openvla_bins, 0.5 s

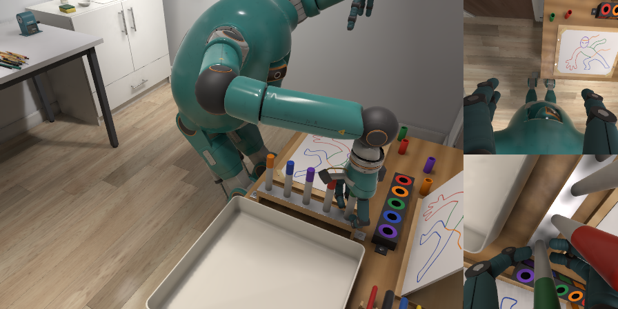R 255 129 772, 1 76 65, -8 -65 75, 23, tips 0 -21 130, 12 20 131, -12 20 131. L 357 -386 997, 1 80 60, -51 52 -68, 126, tips 0 75 145, 12 -74 147, -12 -74 147. Base. Camera 1424, -1 -80 -60

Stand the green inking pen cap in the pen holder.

127 93 101 128 128 128 48 128 128 128 128 128 128 128 128 128 128 128 128 128 128 128 255 128 128 128 128 128 128 128 128 128 128 128 128
